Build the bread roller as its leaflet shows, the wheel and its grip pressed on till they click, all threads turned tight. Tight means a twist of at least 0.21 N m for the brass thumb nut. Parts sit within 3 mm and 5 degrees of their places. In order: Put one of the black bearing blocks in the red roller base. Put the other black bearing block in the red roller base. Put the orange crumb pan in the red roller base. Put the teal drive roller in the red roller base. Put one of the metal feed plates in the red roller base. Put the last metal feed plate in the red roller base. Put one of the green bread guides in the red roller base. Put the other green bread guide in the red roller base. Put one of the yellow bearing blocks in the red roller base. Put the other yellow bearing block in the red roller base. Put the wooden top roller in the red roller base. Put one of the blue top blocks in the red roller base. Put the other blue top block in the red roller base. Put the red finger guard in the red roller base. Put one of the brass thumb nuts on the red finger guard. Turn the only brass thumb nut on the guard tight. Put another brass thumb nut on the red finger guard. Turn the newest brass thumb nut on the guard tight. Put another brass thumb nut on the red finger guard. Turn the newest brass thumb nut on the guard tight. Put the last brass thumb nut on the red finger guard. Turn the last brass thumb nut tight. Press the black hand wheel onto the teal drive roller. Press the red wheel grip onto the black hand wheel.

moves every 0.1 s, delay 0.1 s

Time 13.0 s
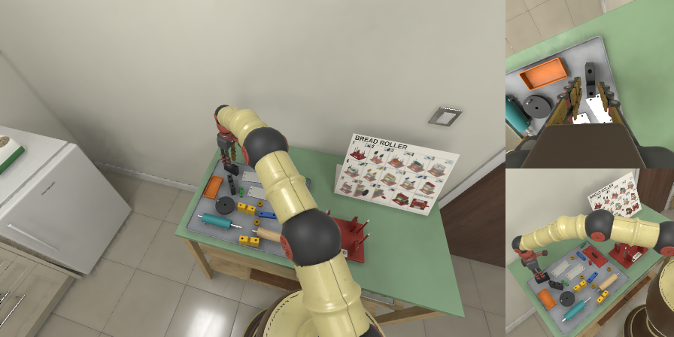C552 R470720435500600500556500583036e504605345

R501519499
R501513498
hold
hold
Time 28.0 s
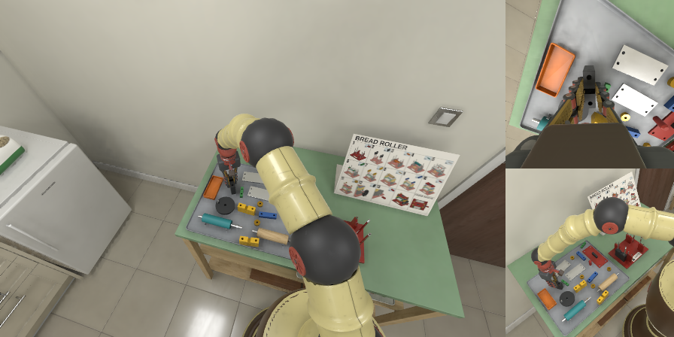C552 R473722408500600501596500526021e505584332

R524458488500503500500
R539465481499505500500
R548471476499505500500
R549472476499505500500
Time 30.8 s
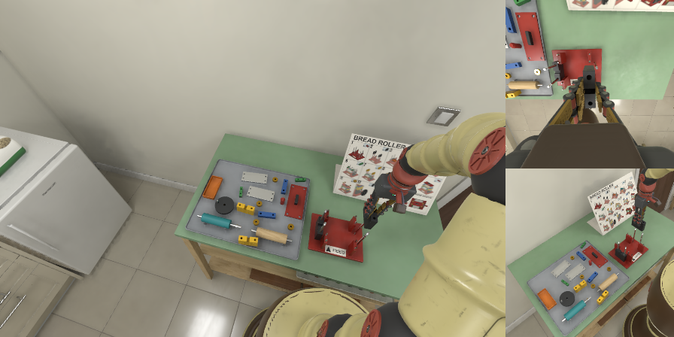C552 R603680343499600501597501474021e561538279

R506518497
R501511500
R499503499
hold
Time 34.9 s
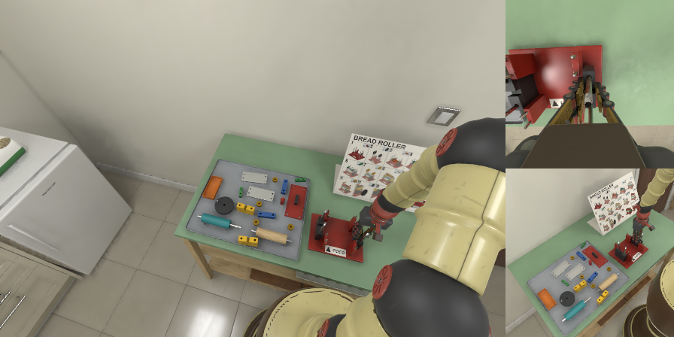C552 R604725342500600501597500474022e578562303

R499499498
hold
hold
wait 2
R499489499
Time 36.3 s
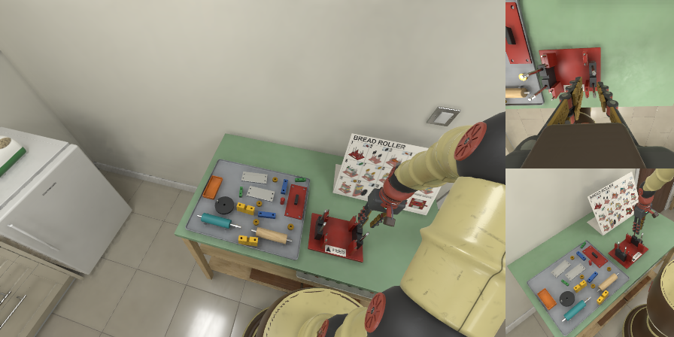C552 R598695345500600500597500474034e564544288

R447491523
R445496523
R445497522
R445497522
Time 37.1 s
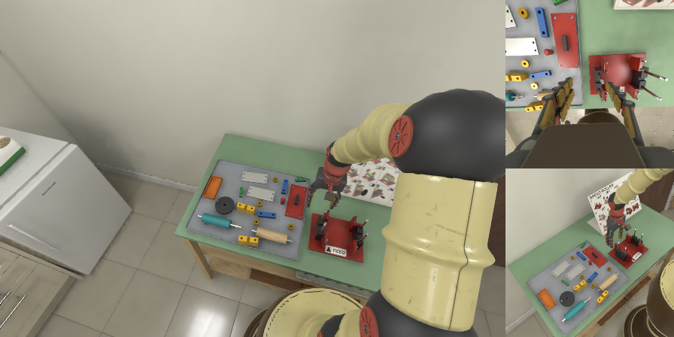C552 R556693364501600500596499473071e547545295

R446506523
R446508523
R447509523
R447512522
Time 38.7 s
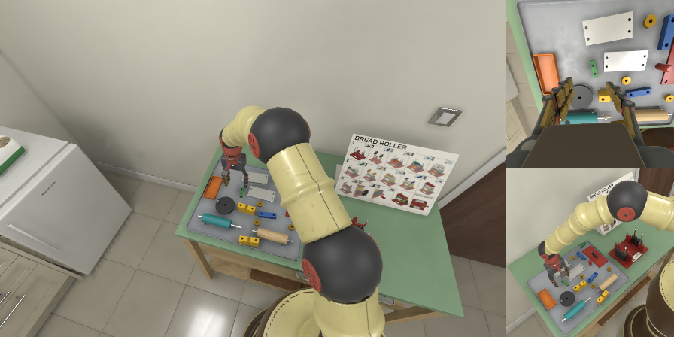C552 R474714401501600500596499472071e506577327

R449515522
R450515521
R453516520501501501500
R468520513
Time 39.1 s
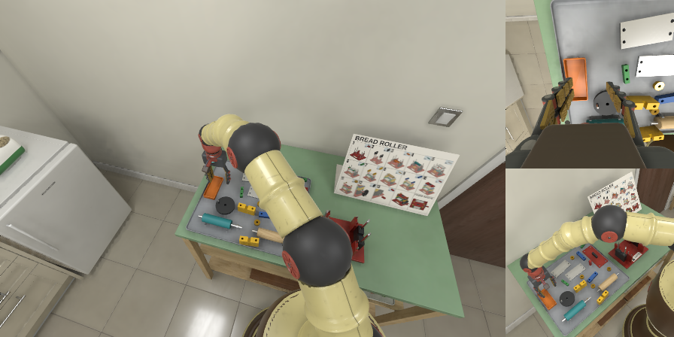C552 R454721410501600500596499472071e495592333

R485523506
R497519501
R500511499
R501504499
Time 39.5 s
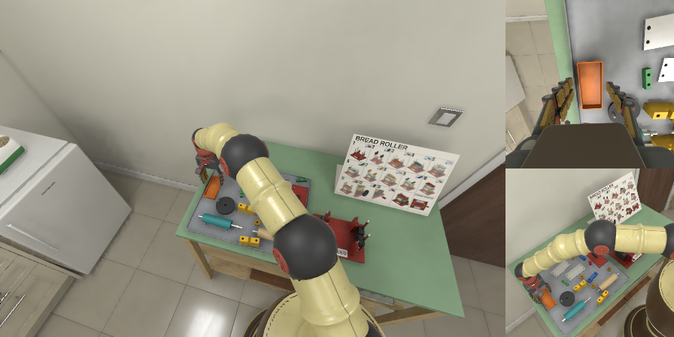C552 R450729412501600500596499471071e493600335

hold
hold
hold
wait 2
R503498498
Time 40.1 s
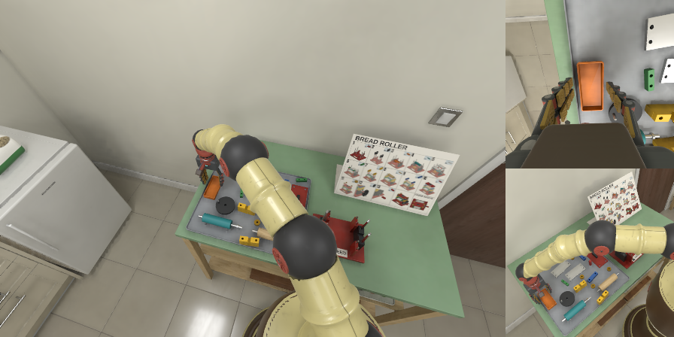C552 R450729412500600500596500471071e492600335

hold
hold
R501497499
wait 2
R500501493500499501500
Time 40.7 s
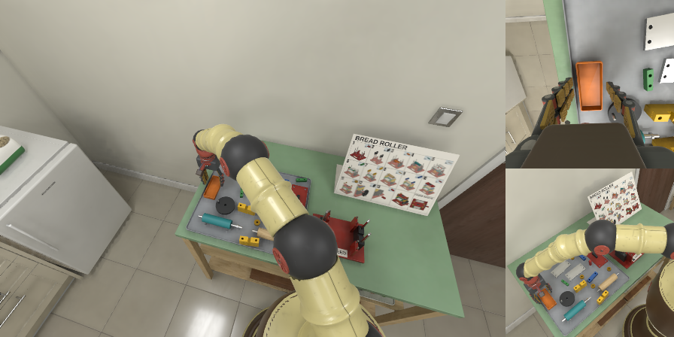C552 R450729412500600500596500471071e493600335

R500506489500499501460
R500509490500499500460
R501509495500500500460
R501506498
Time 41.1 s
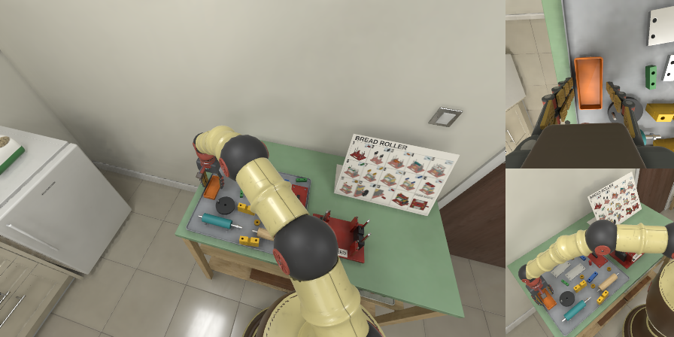C552 R450732410500600500596500472071e492600335

R501502499500500501460
R501498499500500500460
R501497499500500500490
R501498499500500500490
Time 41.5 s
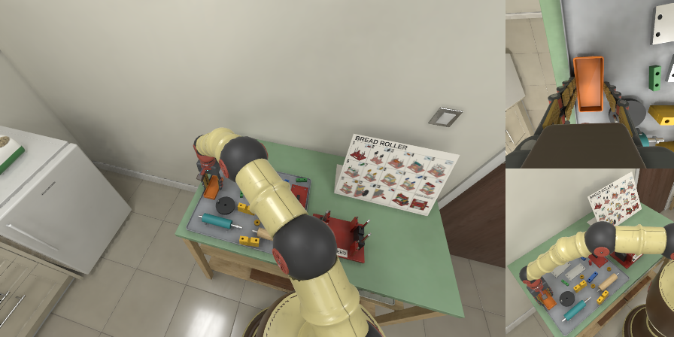C552 R450734409500600500596500472057e492601335

R501498499500500500490
hold
hold
hold
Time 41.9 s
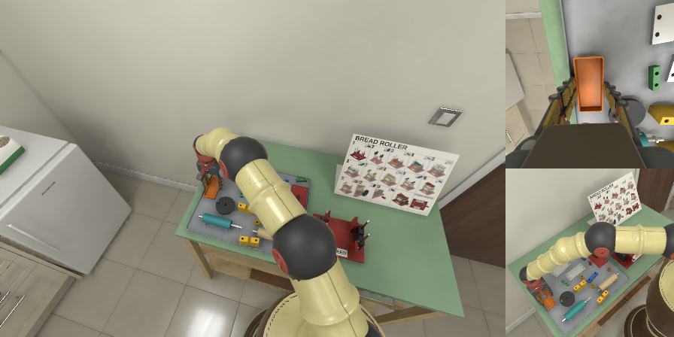C552 R450734409500600500596500472056e492601335

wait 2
R501489499
R502479498
R505465497500501501500
R511459494500503500500
R525459488500508500500
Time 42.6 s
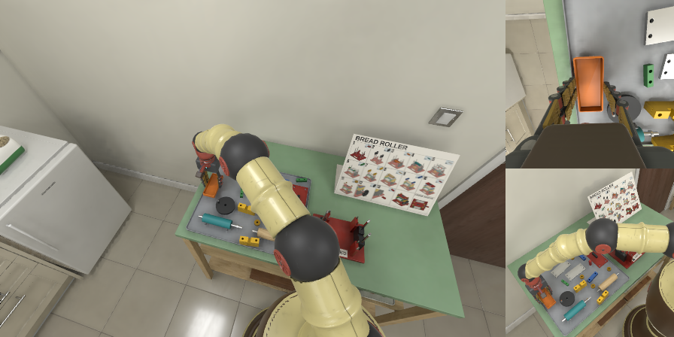C552 R451725409499600500596501471056e495592332

R540466481500513500500
R549472477499516500500
R550472478499517500500
R550473478499517499500
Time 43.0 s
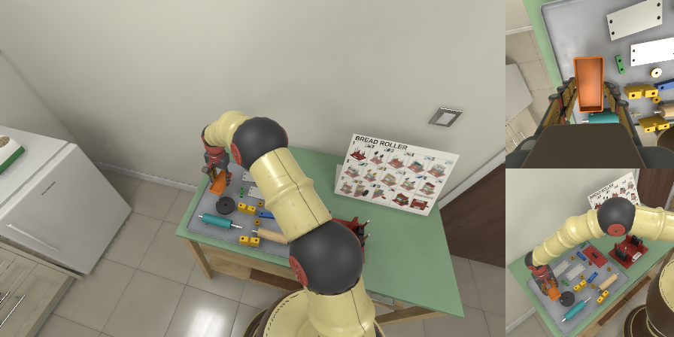C552 R466712402499600501589502455056e505575325

R550474477499517499500
R550476477499517499500
R551477477499517499500
R552479477499517499500
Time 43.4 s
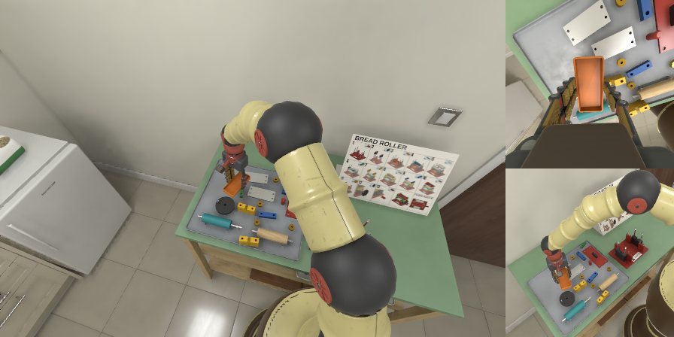C552 R485703393499600501576501435056e516562317

R553481476499517499500
R553483476499517499500
R554484476499516499500
R554486476500516499500
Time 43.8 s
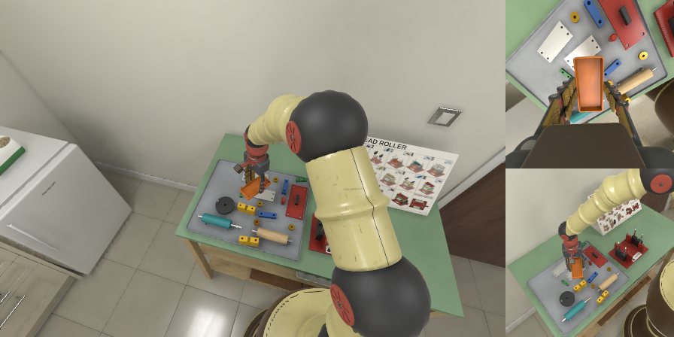C552 R505696384499600501559501419056e527553308

R555488476500517499500
R555491475499517499500
R555492475499517499500
R555492475499517499500
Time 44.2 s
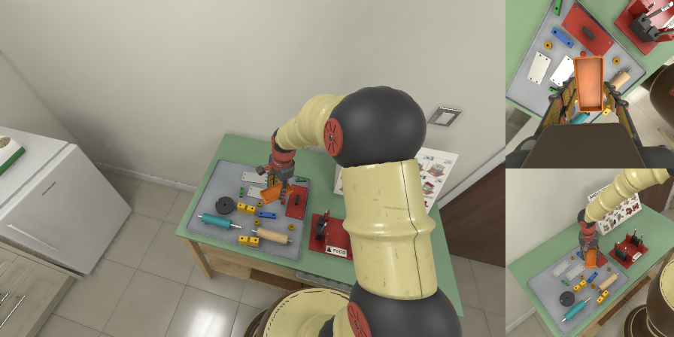C552 R526692374499600501539501408056e537547299

R555492476500517499500
R555492476500517499500
R555492476499516499500
R555492475499516499500
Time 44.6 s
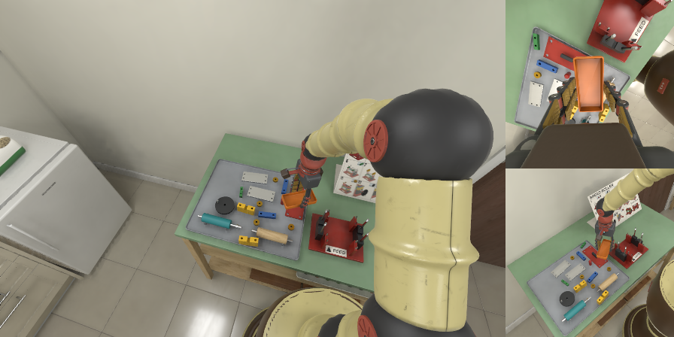C552 R547690364499600501516501401056e545543291

R555492475499517499500
R555492476500517499500
R554492476499517499500
R554493476499516499500
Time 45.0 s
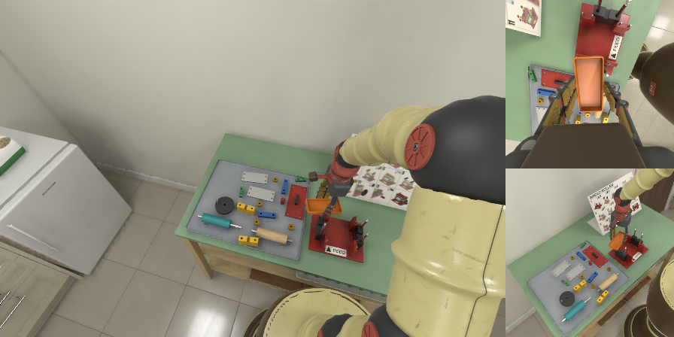C552 R568687354499600501493501400056e552540284

R550495477499515498500
R536506484500511498500
R519516491500506499500
R507518497499502499500
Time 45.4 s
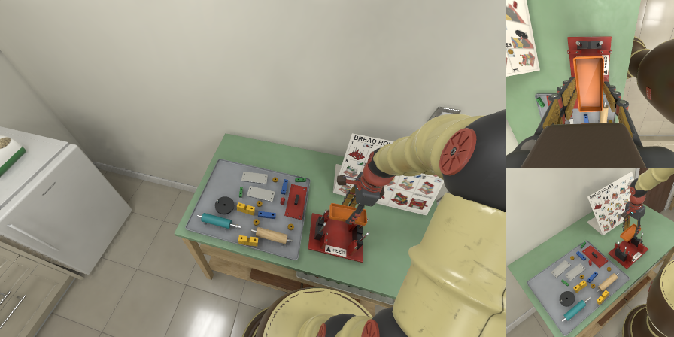C552 R585688347499600501475501403056e557541284

R502512500
hold
R499500498
hold
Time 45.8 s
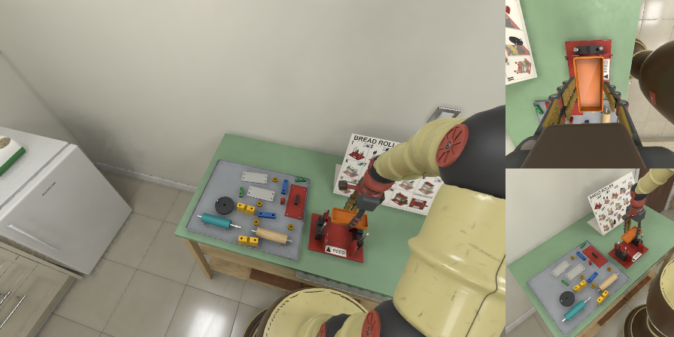C552 R586693346500600500474500403056e558542285

hold
hold
hold
R499499499
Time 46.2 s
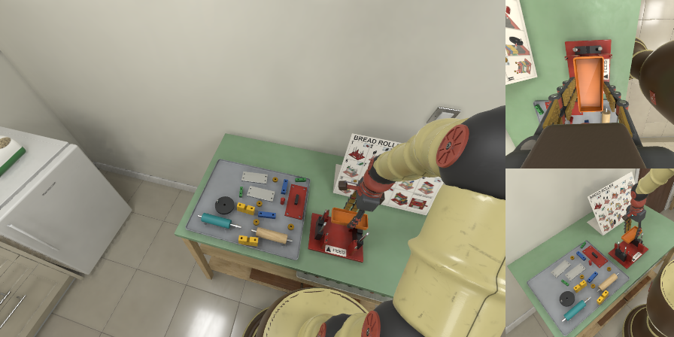C552 R586692347500600500474500403056e558543286

R498499499
R498499499
hold
hold
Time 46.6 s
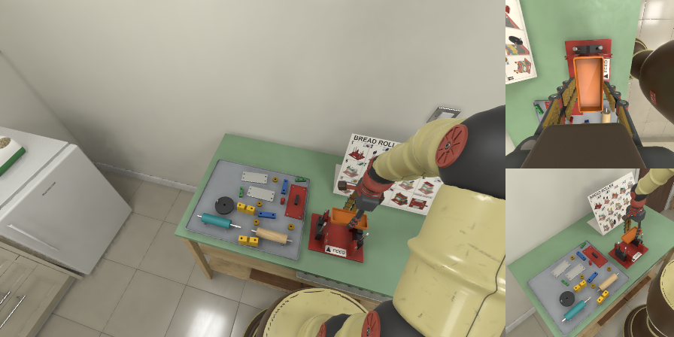C552 R586693347500600500474500403056e558543286

R500505499
R500513500
R500523500
R500528500501500500500
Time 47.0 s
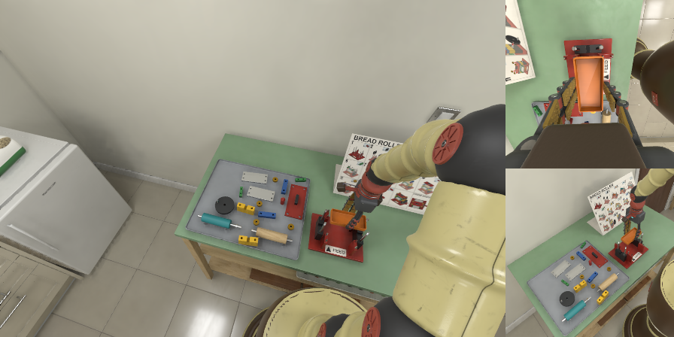C552 R586698347500600500474500403056e560545290

R500528499
R500523498
R500515498
R499509498
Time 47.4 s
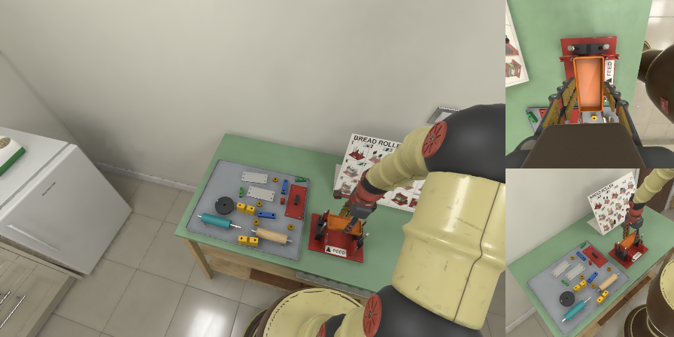C552 R586708347500600500474500403056e563550295

R499506499
R499507499
R499511499
R500516499
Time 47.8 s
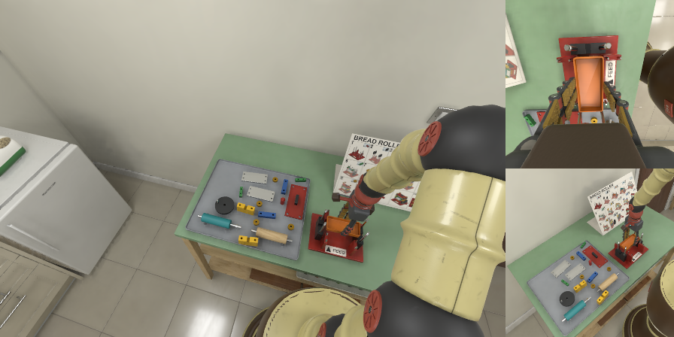C552 R586712347500600500474500403056e564552298

R500522500
R500527499
R499529498
R500527499
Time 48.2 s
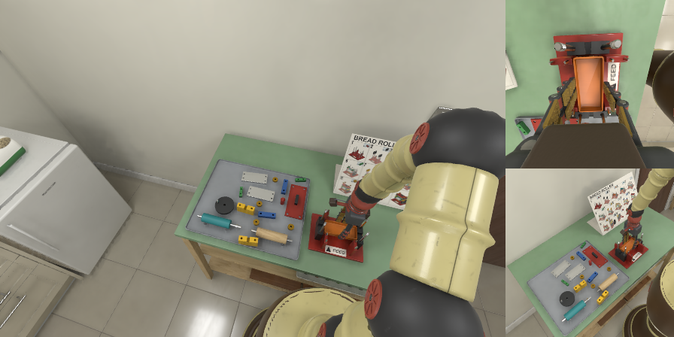C552 R586723347500600500474500403056e567559305

R500522499
R499518498501500500510
R499512499
R499508499
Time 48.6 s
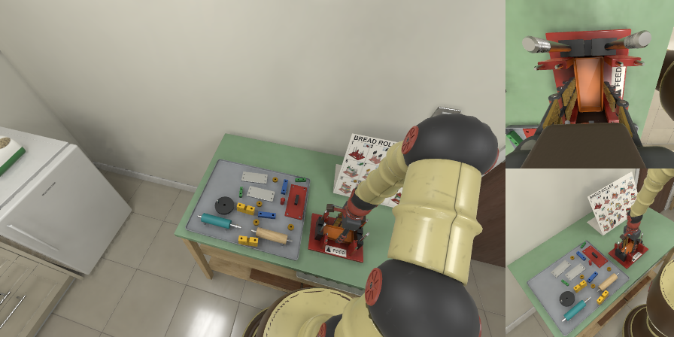C552 R586731346500600501474500403057e569565310

hold
hold
hold
hold
hold
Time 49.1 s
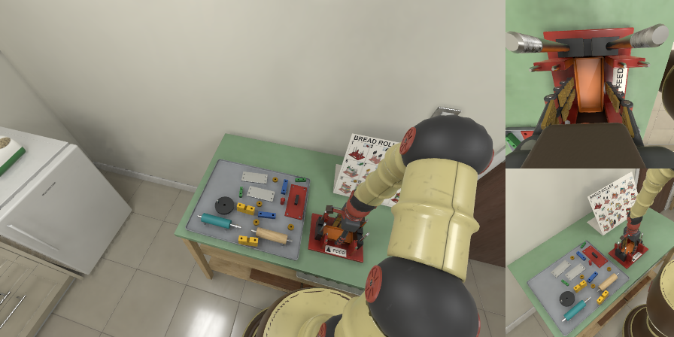C552 R586732347500600501474501403066e569566310

hold
R499490499
R499479499
R500463499
R500452499
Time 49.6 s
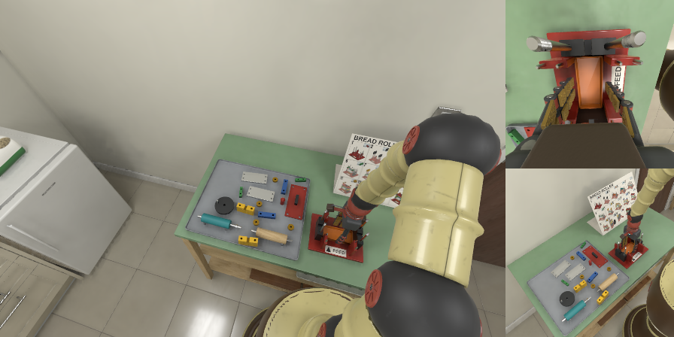C552 R586725346500600501474501403066e567561305

R499444499
R498441499499500500480
R492443500
R482449502
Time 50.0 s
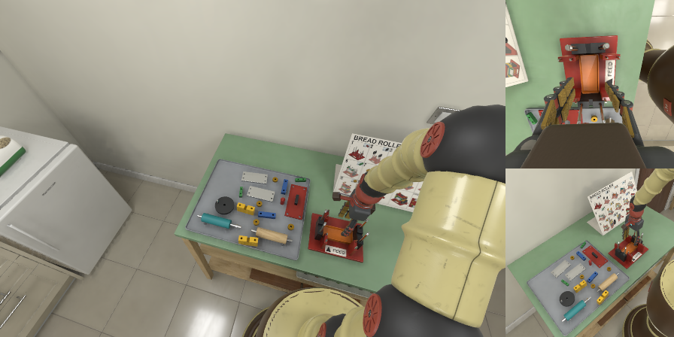C552 R585703347500600501474501403066e560547292

R465468504
R450486505
R442498506
R440500507
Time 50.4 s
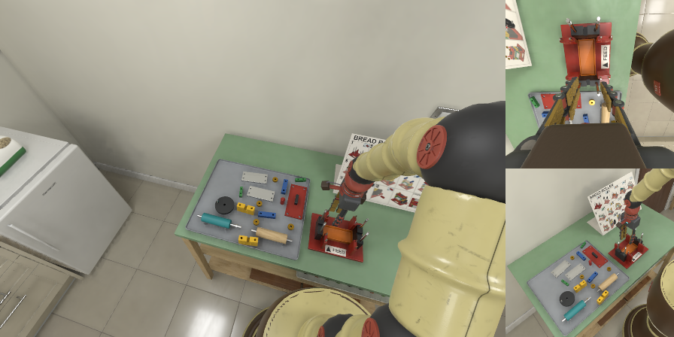C552 R568695350501600501474501403046e551543287

R441500506500501501500
R441500506
R441500506
R441500507
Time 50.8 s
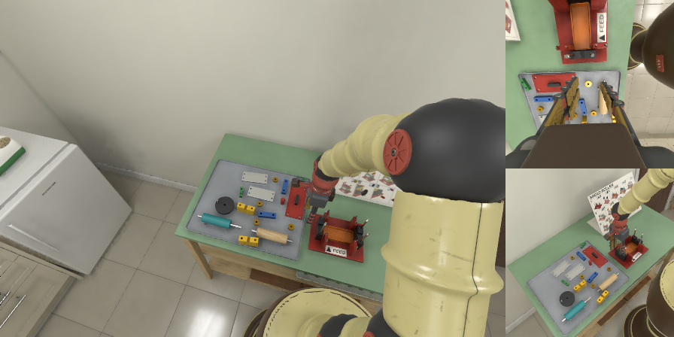C552 R545695352501600500473501404046e542543288

R442500507
R442501507
R442502506500501501500
R442504506
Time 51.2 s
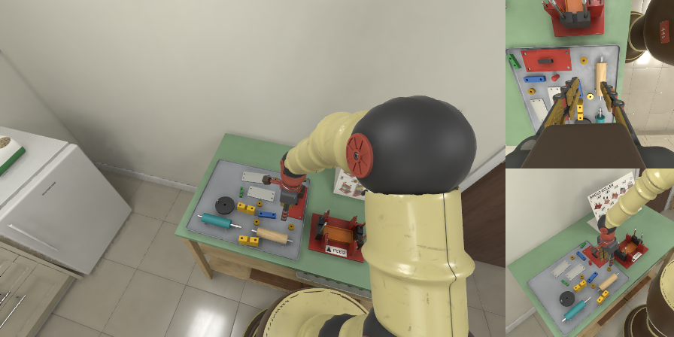C552 R521696356501600500473501404046e533544291

R442507506
R442509507
R443512507
R444514506
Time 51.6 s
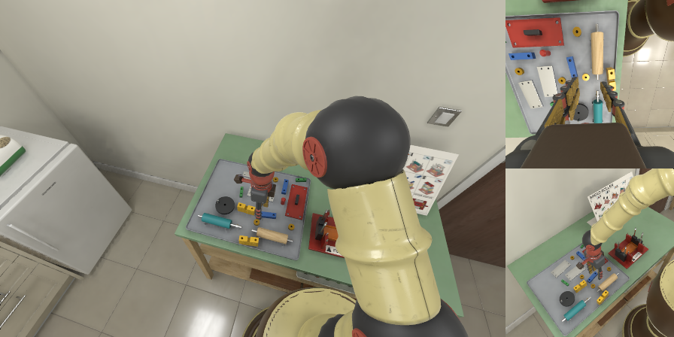C552 R499700359501600500472500404046e522549297

R445517505
R446519506
R446522506
R447523506500501501500
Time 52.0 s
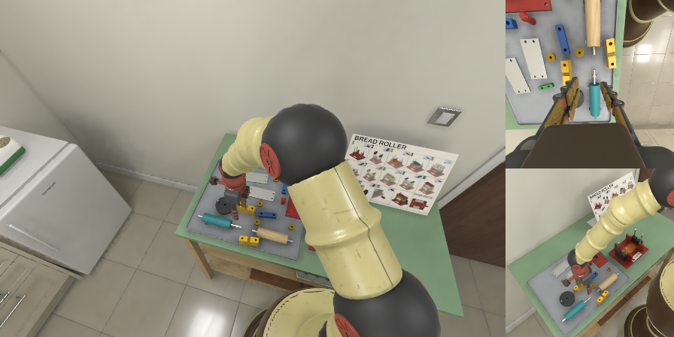C552 R477708362501600500472500404046e509557304

R448523505
R452523505
R467525503
R484526501
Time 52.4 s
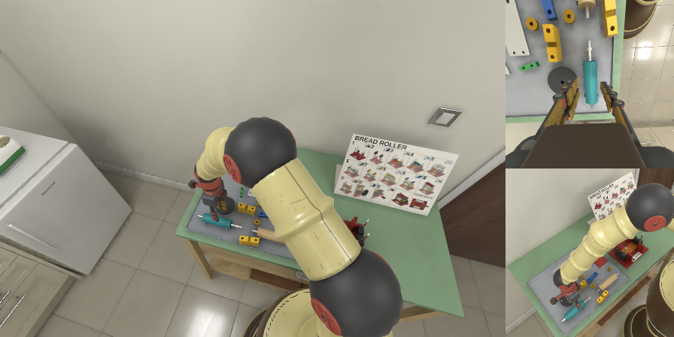C552 R459717364502600499471500404046e498567309

R497521499
R500512500
R501504500
R501500499501500501500
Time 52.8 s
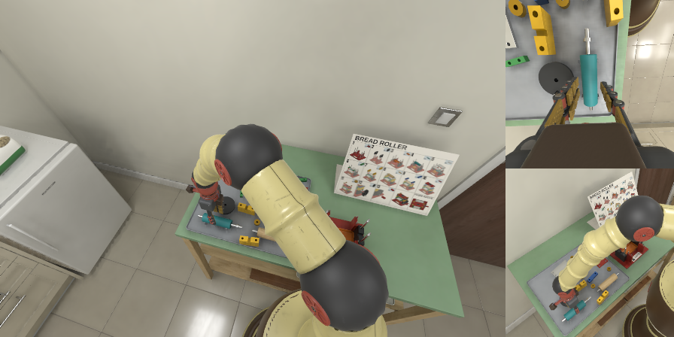C552 R458724364501600500471500404046e495571312

hold
hold
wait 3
R502498499
hold
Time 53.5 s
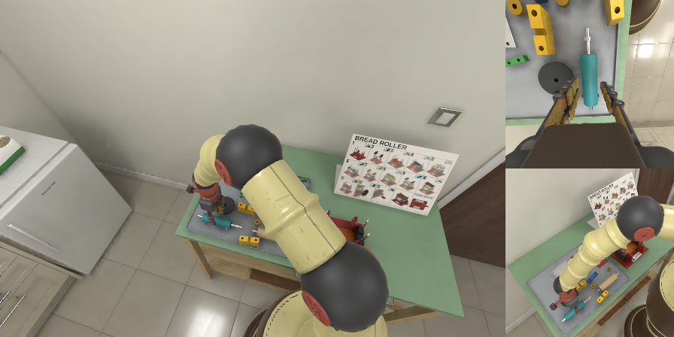C552 R458724364500600500471500404046e496571311

hold
hold
R501505500
R501511500
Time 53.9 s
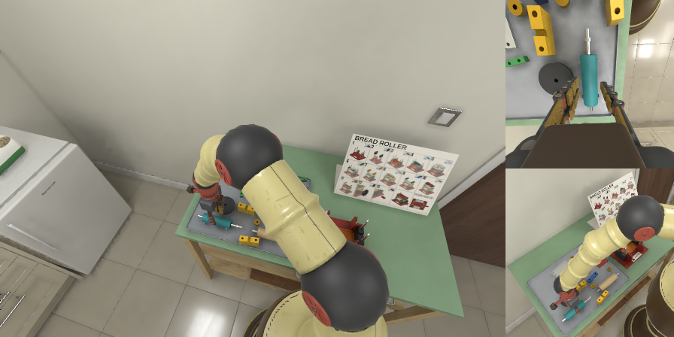C552 R458725364500600500471500404046e495572312

R501518499500499500500
R501519499500499501460
R502516498500500501460
R501510499500500500460
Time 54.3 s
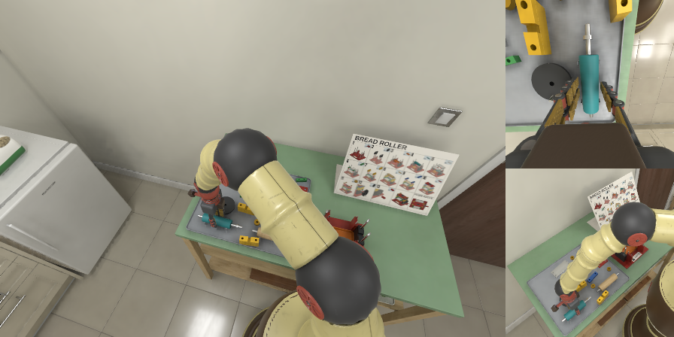C552 R458732364500600500472500404046e494577315

R501504499
hold
R501498499501500501460
R501498499501500501490
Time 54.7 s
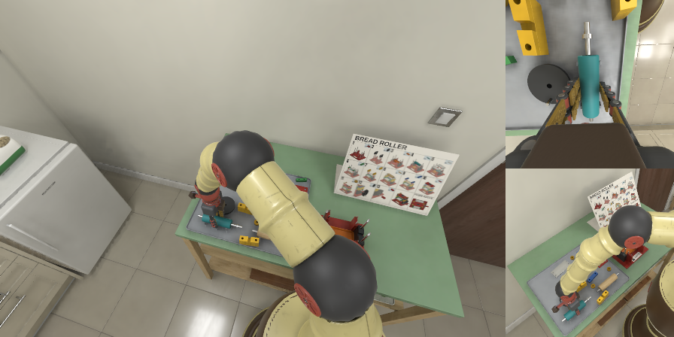C552 R458734364500600500472500404039e493578315

R501498499500500500490
R501498499500500500490
hold
hold
